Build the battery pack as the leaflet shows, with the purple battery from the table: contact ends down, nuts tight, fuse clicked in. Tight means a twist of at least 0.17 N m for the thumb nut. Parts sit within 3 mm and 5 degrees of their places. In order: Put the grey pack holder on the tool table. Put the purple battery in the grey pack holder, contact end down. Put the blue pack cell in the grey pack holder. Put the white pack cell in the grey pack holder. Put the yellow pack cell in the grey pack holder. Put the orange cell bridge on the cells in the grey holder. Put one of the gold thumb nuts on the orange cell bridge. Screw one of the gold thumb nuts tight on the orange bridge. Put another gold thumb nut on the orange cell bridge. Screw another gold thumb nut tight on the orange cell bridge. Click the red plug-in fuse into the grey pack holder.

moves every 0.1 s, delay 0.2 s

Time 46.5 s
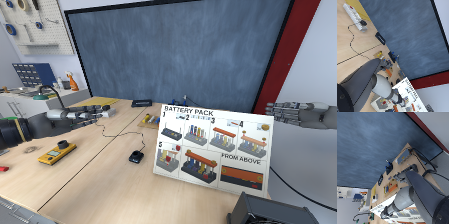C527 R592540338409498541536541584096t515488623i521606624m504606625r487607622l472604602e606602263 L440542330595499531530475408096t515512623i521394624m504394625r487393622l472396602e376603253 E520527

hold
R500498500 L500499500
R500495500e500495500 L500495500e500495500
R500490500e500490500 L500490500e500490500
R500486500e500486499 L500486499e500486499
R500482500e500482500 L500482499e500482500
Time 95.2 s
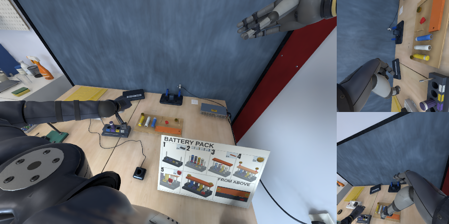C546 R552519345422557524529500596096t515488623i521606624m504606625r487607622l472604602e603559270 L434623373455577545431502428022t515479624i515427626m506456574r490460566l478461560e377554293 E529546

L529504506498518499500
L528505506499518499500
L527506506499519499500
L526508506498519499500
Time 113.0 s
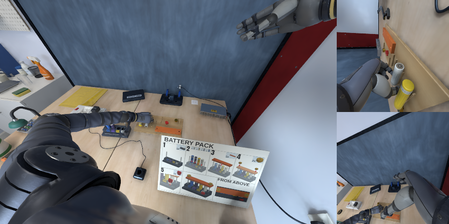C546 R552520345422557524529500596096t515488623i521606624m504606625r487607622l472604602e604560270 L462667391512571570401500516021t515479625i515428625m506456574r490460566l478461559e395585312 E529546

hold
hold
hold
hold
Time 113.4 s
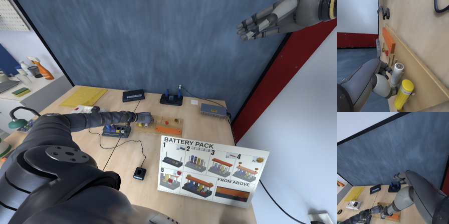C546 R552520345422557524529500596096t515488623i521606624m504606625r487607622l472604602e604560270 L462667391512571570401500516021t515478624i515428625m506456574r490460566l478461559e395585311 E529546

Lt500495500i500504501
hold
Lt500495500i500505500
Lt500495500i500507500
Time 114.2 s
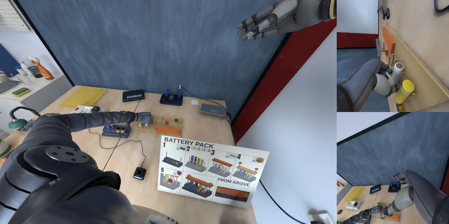C546 R552520345422557524529500596096t515488623i521606624m504606625r487607622l472604602e604560270 L462667391512571570401500516011t515472625i515435626m506457574r490460566l478461559e395584311 E529546

Lm500500498r500500498
Li500502499
L499497499m500500498l500500499
L499488497r500500499
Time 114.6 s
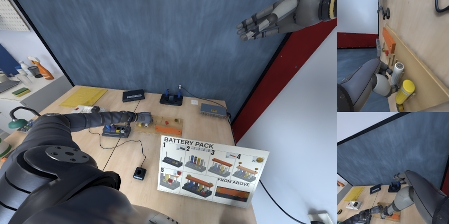C546 R552520345422557524529500596096t515488623i521606624m504606625r487607622l472604602e604560270 L462667391512571570401500516011t515472624i515435626m506456573r490460564l479461558e395584311 E529546

L499478495499500500500
L499473492497500501500
L498473489496500501500t499498500
L497476485496500500500
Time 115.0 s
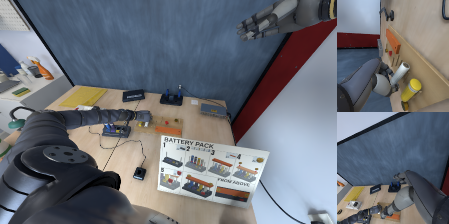C546 R552520345422557524529500596096t515488623i521606624m504606625r487607622l472604602e604560270 L462659388511572568401500516010t515472624i515436625m506456571r490460564l479461558e392577312 E529546

L497478482496500500500
L497477484496501501500
L497475487496501501500
L499474491
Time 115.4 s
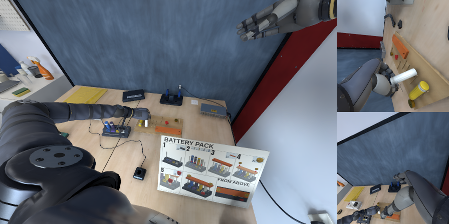C546 R552520345422557524529500596096t515488623i521606624m504606625r487607622l472604602e604560270 L460649382511576564401500517010t515472625i515436625m506456571r490460564l479461558e388565309 E529546

L500476494
L500486497499500500500
L499495500
hold
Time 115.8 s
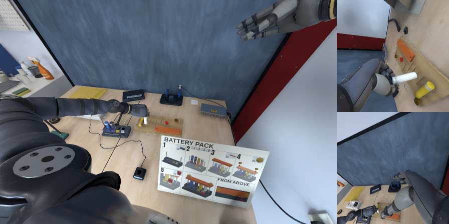C546 R552520345422557524529500596096t515488623i521606624m504606625r487607622l472604602e604560270 L460640379511577562401500517010t515472625i515436625m506456571r490460564l479461558e384560306 E529546

hold
L501500499
hold
L496496506t501493498i500506499m500500499r500499499l500499499
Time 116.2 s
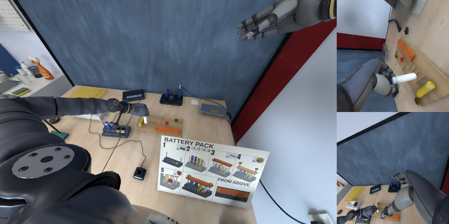C546 R552520345422557524529500596096t515488623i521606624m504606625r487607622l472604602e604560270 L460640379511578562401500517010t515472625i515436625m506456571r490460564l479461558e385560306 E529546

L488490516501501500500t501489497i501510497m500500497r500500497l501499498
L481484525502502501500t502488497i502511497r500500497l501499498
L475480532503504501500t501488497i502512497m500500497r500500497l501499498
L468478531504505501500t501492498i501508498m500500497r500500497l500500498
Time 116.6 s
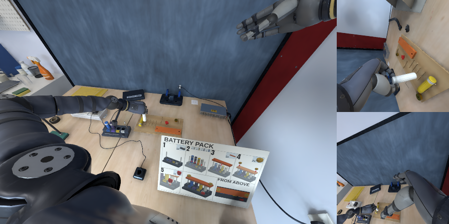C546 R552520345422557524529500596096t515488623i521606624m504606625r487607622l472604602e604560270 L454635387511577563402499519009t515470624i515437625m506456569r490460561l479460555e384560306 E529546

L462479524505506501500t500495499i500505499m500500497r500499497l500500498
L456483511506507502500r500499499
L452488496508509502500
L454496481508510502500m500500501
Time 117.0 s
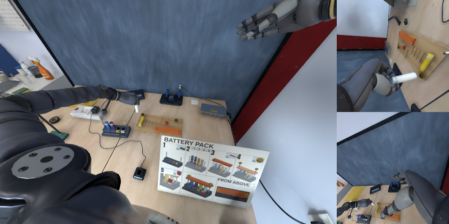C546 R552520345422557524529500596096t515488623i521606624m504606625r487607622l472604602e604560270 L437627395517572568404495529009t515471624i515437626m506456566r490459559l479460553e383558304 E529546

L460503470508510501500
L473510462507509501500l500500501
L488516456506507501500
L500520455504506501500
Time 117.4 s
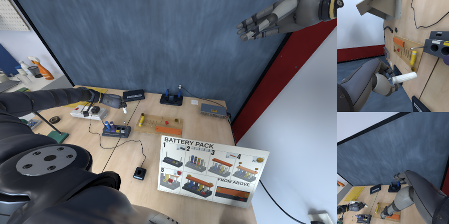C546 R552520345422557524529500596096t515488623i521606624m504606625r487607622l472604602e604560270 L423629381525564573409489541009t515471624i515437626m506456567r490459559l479460554e378551295 E529546

L505522457503504500500
L505523466502503500500
L503524479501502500500
L502518491
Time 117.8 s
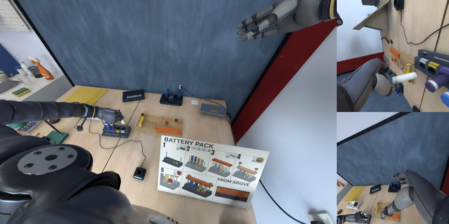C546 R552520345422557524529500596096t515488623i521606624m504606625r487607622l472604602e604560270 L424637366529561574411487545009t515471624i515437626m506456567r490458559l478460554e375548289 E529546

L501509497500501500500
hold
hold
L500499500
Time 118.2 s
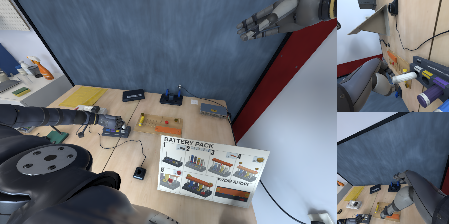C546 R552520345422557524529500596096t515488623i521606624m504606625r487607622l472604602e604560270 L424642363530561574412487546009t515471624i515437626m506456567r490458559l478459554e376549290 E529546

hold
L500500501500500501500
L499500501500500502500
L498501502500500502500
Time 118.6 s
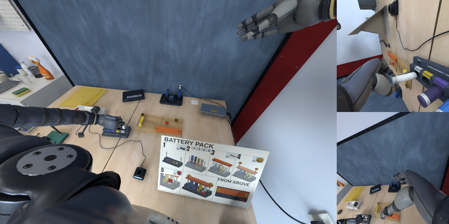C546 R552520345422557524529500596096t515488623i521606624m504606625r487607622l472604602e604560270 L424642364529561574412487546009t515471624i515437626m506456567r490458559l478459554e376549290 E529546

L499502501
L501504500
L502504499
L502503499500500499500
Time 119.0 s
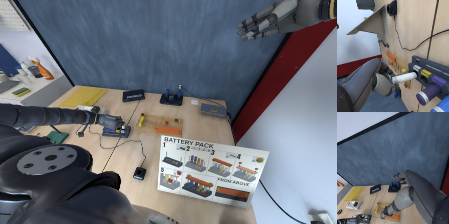C546 R552520345422557524529500596096t515488623i521606624m504606625r487607622l472604602e604560270 L424643364528561574412485546009t515471624i515437626m506456567r490458559l478459554e376550291 E529546

L499503500499500497500
L496504502497500495500t501493498i501508498l500500499
L495503503497500495500t501495498i501506498
L495503503497500495500t501495499l501500500
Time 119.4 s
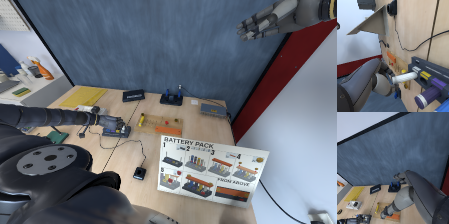C546 R552520345422557524529500596096t515488623i521606624m504606625r487607622l472604602e604560270 L424644364531562572412490546009t515470624i515436626m506456567r490458559l478460554e376551292 E529546

L495504502497500495500t500495499i501508498
L497504502498500495500i501505499
L497504502498500496500
L496504502498500497500
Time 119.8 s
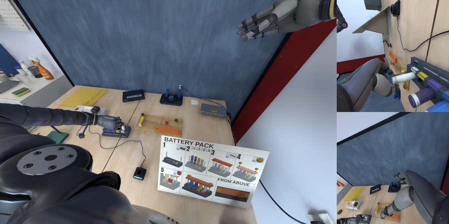C546 R552520345422557524529500596096t515488623i521606624m504606625r487607622l472604602e604560270 L422646365536562570412499547009t515471624i515437626m506456567r490458559l479460554e378553295 E529546

L498505501499499498500
L500505500
L500505500
L500506500
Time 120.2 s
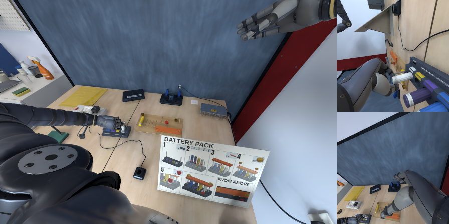C546 R552520345422557524529500596096t515488623i521606624m504606625r487607622l472604602e604560270 L421648366537562569411502546009t515471624i516437626m506456567r490458559l479460554e379555297 E529546

L500506499
L500504500
L499502500
Lt502494499i501507498
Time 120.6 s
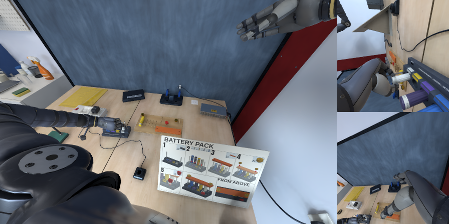C546 R552520345422557524529500596096t515488623i521606624m504606625r487607622l472604602e604560270 L421650366537562569411502546009t514470624i516436626m506456567r490458559l479460554e379556298 E529546

Lt502492498i501508498m500500499l500500499
Lt502491498i501510497m500499498r499499498l500499499
L500500500m500499497l500499498
Lr500499498
hold
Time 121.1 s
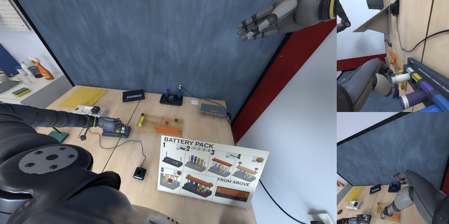C546 R552520345422557524529500596096t515488623i521606624m504606625r487607622l472604602e604560270 L421650366537562569411502546009t514470624i515437625m506455565r490458558l479459553e379556298 E529546

hold
L500500500
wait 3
Lt501493498i501507498m500500499
Lt500498500i500502500m500500499
Lt500501500i500499500m500500501
Lt500502500i500498500m500500501
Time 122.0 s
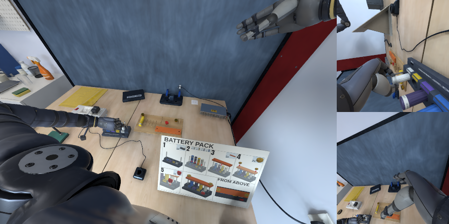C546 R552520345422557524529500596096t515488623i521606624m504606625r487607622l472604602e604560270 L421650365537562569411502546010t514471624i515436626m507455563r490457557l478459552e379556298 E529546

Lt500503500i500497500
Lt500505500i500495500
Lt501506500i500494500m500502504r500502504l500501504
Lm500501504r500501504l500501503
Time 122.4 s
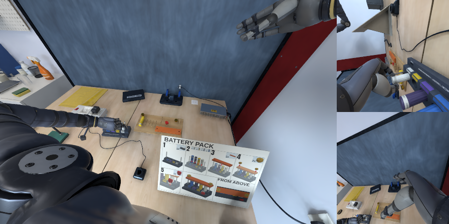C546 R552520345422557524529500596096t515488623i521606624m504606625r487607622l472604602e604560270 L421650365537562569411502546015t514474624i515433626m507455564r490457557l478459552e379556298 E529546

Li500497500m500500506r500501503l501503504
Lt500501500i500497500m500500506r500502504l501502503
Li500496500m500500505l501501503
Lr500501503l500500502
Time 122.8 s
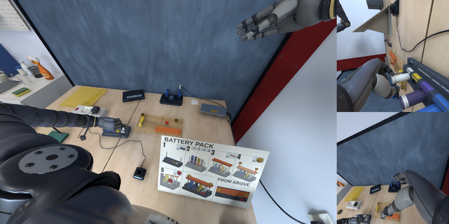C546 R552520345422557524529500596096t515488623i521606624m504606625r487607622l472604602e604560270 L421650365537562569411502546020t515478624i515430625m507456571r490460562l479461556e380556298 E529546

L500497499i499496500m500500502r500500502
L497488494l500500501
L497478491r500499501l500500501
L505469496501496500500i500501500r500499501
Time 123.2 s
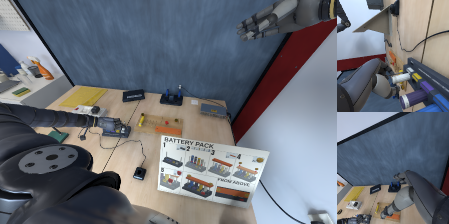C546 R552520345422557524529500596096t515488623i521606624m504606625r487607622l472604602e604560270 L421648364537562569411502546022t515479624i515426625m507457574r490461565l479461558e379555296 E529546

L517466504502492500500i500502500
L531479514502490500500
L542495521502489499500
L545508524502489499500
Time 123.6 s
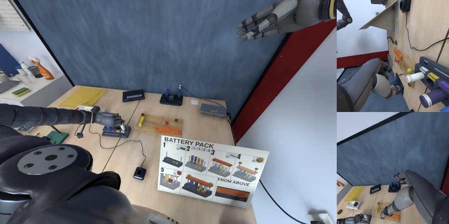C546 R552519345422557524529500596096t515488623i521606624m504606625r487607622l472604602e604560271 L427636366530560574407501537022t515479624i515427625m507457574r490460566l479461559e376549290 E529546

L541517522502489500500
L534527517502490500500
L525534511502492500500
L514534507501495501500
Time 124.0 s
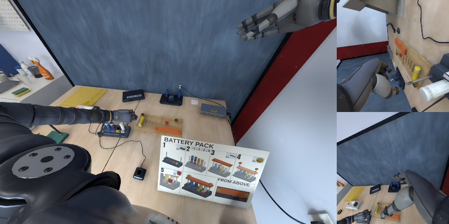C546 R552520345422557524529500596096t515488623i521606624m504606625r487607622l472604602e604560270 L444643376518558579402501522022t515479624i515427625m507457574r490460566l479461559e380557299 E529546

L505530503501497501500
L501518501
hold
hold
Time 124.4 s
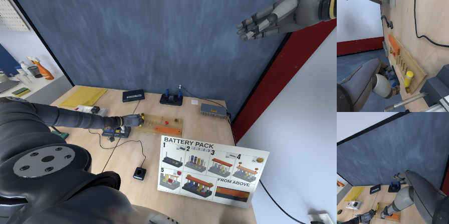C546 R552520345422557524529500596096t515488623i521606624m504606625r487607622l472604602e604560270 L448655378514557581401500517022t515479624i515427625m507457574r490460566l479461559e385563307 E529546

hold
hold
hold
hold
hold
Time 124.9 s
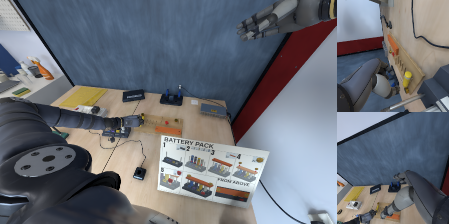C546 R552520345422557524529500596096t515488623i521606624m504606625r487607622l472604602e604560270 L448655378514557581401500517022t515479624i515427625m507457574r490460566l479461559e385563307 E529546

L501500500
hold
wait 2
L500509499
L500518500500499500500
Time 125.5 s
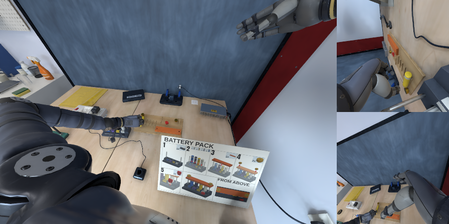C546 R552520345422557524529500596096t515488623i521606624m504606625r487607622l472604602e604560270 L448655378514557581401500517022t515479624i515427625m507457574r490460566l479461559e386563307 E529546

L501521500
L501520500
L501517500500499500500
L500514500
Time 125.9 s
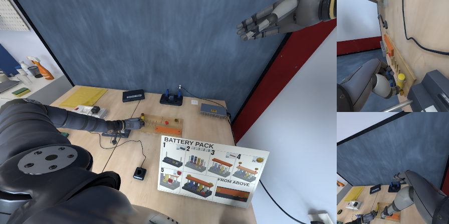C546 R552520345422557524529500596096t515488623i521606624m504606625r487607622l472604602e604560270 L448664378513557581401500516022t515479624i515427625m507457574r490460566l479461559e389568311 E529546

L500508500
hold
L500500499
hold
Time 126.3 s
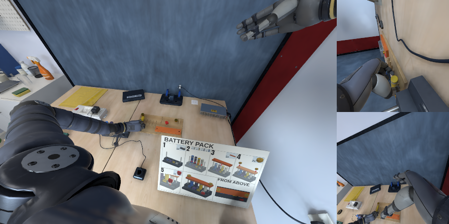C546 R552520345422557524529500596096t515488623i521606624m504606625r487607622l472604602e604560270 L448667378512557581401500515021t515479624i515428625m507457574r490460566l479461559e391570312 E529546

L500500500
hold
Lt500495500i500504500
hold
Lt500495500i500504500
Lt500496500i500504500
Lt500496500i500504500
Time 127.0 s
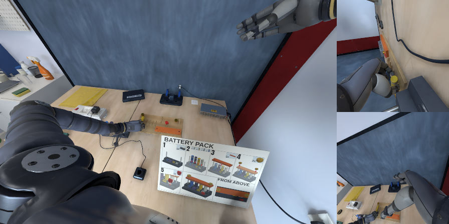C546 R552520345422557524529500596096t515488623i521606624m504606625r487607622l472604602e604560270 L448667378512557581401500515015t515474624i515431625m507457574r490460566l479461559e391570312 E529546

Lt500501500i500505500
Li500505500
Li500503500
Lt500496499i500501499m500500499l500499500
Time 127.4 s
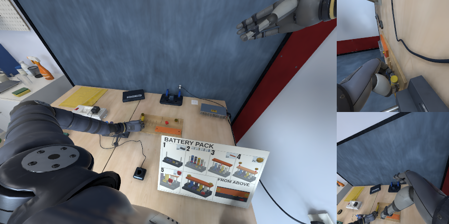C546 R552520345422557524529500596096t515488623i521606624m504606625r487607622l472604602e604560270 L448667378512557581401500515013t515474625i515436626m507457574r490460566l479461559e391570312 E529546

Lm500500498r500500499l500499499
Lt500495499i500501499r500500498
Li500502500
L500494501t501497500m500500499l501500499
L501484503
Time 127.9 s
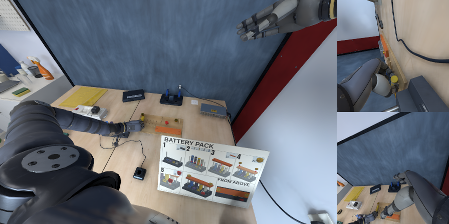C546 R552520345422557524529500596096t515488623i521606624m504606625r487607622l472604602e604560270 L448667378512557581401500515011t514472624i515436625m507456572r490460564l478460558e391570312 E529546

L501476506499500500500
L501473510
L503474514499500500500
L504477517498501500500
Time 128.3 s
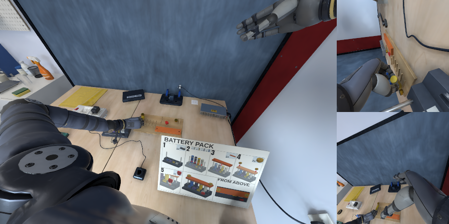C546 R552520345422557524529500596096t515488623i521606624m504606625r487607622l472604602e604560270 L448658380512558581401500515010t515472624i515436625m507456572r490460564l479461557e388566310 E529546

L503478518
L502477516499500501500
L501475512
L501473508499499500500
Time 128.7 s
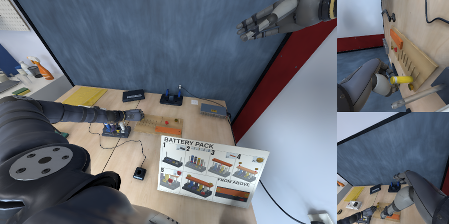C546 R552520345422557524529500596096t515488623i521606624m504606625r487607622l472604602e604560270 L450647388512560579401500516010t515472624i515436625m507456572r490460564l479461557e387562309 E529546

L500479504
L501490501
hold
L500500500
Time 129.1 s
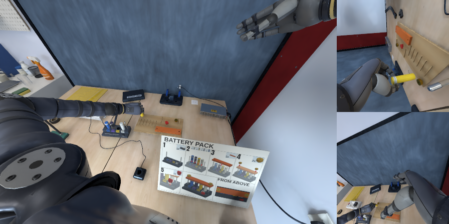C546 R552520345422557524529500596096t515488623i521606624m504606625r487607622l472604602e604560270 L450640390512561579401500515010t515472624i515436625m507456572r490460564l479461557e385560307 E529546

hold
L499494499500498500500t499495499i501506498m500500499r500500499
L498483497500493501500t500491498i502511497m500500497r500500497l500500498
L496473496500489501500t500489497i502511497
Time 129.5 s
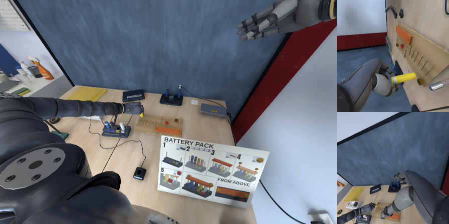C546 R552520345422557524529500596096t515488623i521606624m504606625r487607622l472604602e604560270 L450640390511561579401500514010t515471624i515436625m507456571r490460564l479461557e385559306 E529546

L494468495499486502500m500500497r500500497l500500498
L493468494498485502500t500488497m500500497r500500497l500499498
L492472494499483501500i501510497m500500497l501499498
L490477494499482501500t501489497m500500497r499499497l500499498
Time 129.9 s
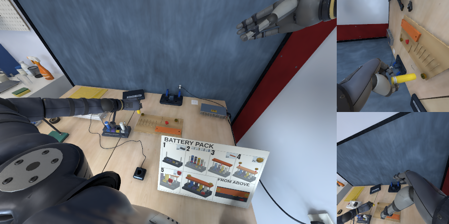C546 R552520345422557524529500596096t515488623i521606624m504606625r487607622l472604602e604560270 L447627388494562578400497495009t515471624i516438625m507456568r491460560l479460555e380556299 E529546

L488481493499482502500
L487486492498482502500m500499498l500499498
L487489492498482501500
L486491492498482501500m500499498r500499499
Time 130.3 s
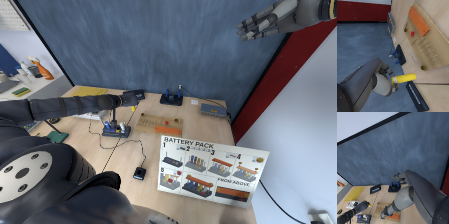C546 R552520345422557524529500596096t515488623i521606624m504606625r487607622l472604602e604560270 L440618384470564571407495465009t515471624i515438625m507456564r490459557l478459552e377556293 E529546

L485493492499481502500
L485496491498481501500
L485497491498482501500r500498499l500500499
L485498492498482501500
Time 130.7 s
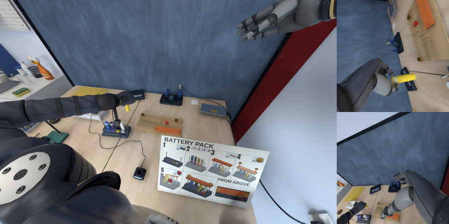C546 R552520345422557524529500596096t515488623i521606624m504606625r487607622l472604602e604560270 L434616381453565560418493444009t515471624i515438625m507455563r490458556l479458551e377556292 E529546

L485500492498482501500
L485502492497482501500
L485504493497481501500
L485506493497481500500
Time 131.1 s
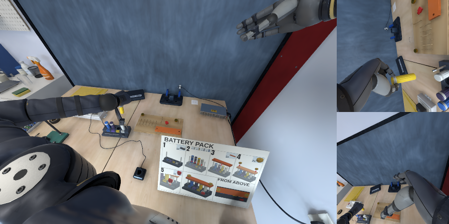C546 R552520345422557524529500596096t515488623i521606624m504606625r487607622l472604602e604560270 L426616376438566543436490424009t515471624i515438625m507455563r490457556l478458551e377556294 E529546

L486509493498482500500
L487513494498482500500e508504513
L488520495497481500500e510502519
L489527496497482500500e513501521
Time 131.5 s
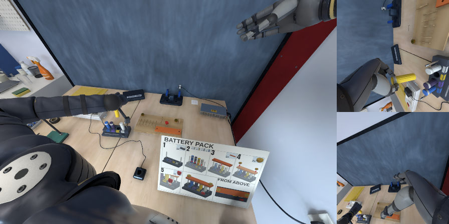C546 R552519345422557524529500596096t515488623i521606624m504606625r487607622l472604602e604559270 L419621372429568519462486408009t515471624i515438625m507455563r490457556l478458551e380556299 E529546

Re500500501 L490533497498482500500e516498525
L491536497498484500500t501491498i501509498
L495533499499489499500t501490497i501510497
L497529498499494500500t501489497
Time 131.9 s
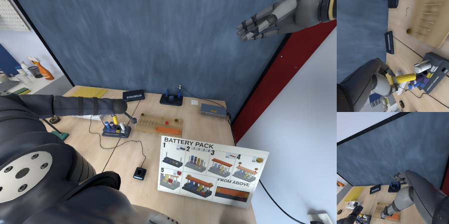C546 R552520345422557524529500596096t515488623i521606624m504606625r487607622l472604602e603561270 L415635370427568501484484403009t515471624i515437625m507455563r490457556l478458551e386558309 E529546

L499515499
L500504500
L501499500500500499500t501493498i501507498
Lt501496499i501504499m500500501r500501501l500500501
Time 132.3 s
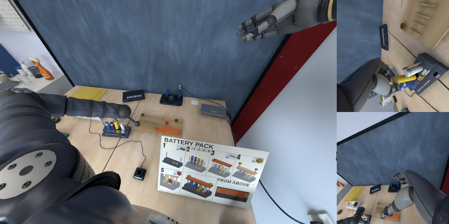C546 R552520345422557524529500596096t515488623i521606624m504606625r487607622l472604602e603561270 L414642370427568496489483402009t515470624i515437625m507455563r490457556l478458551e389559313 E529546

Lm499501503r500501502l501501502
L500500500t500495499r500501503
L501502500501500499500m500501503l501501502
L502504499502499499500
